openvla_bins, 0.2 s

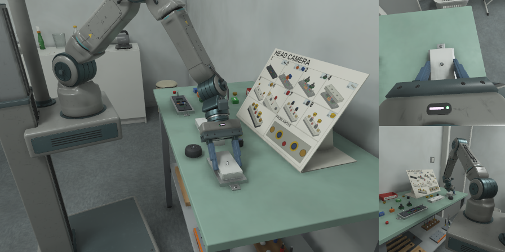R 103 105 735, 16 96 -25, -97 11 -19, 55. Base. Camera 444, -2 -90 -43

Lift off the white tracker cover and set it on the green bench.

128 127 128 128 128 128 105 128 128 128
